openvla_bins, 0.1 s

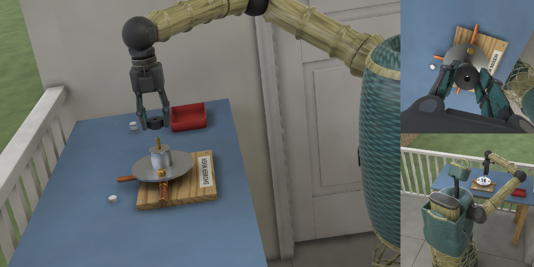R -119 -38 1448, 14 91 39, 99 -14 -4, 45. Base. Camera 702, -15 -91 -39

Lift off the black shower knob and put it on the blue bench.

129 129 146 128 128 128 81 128 128 128
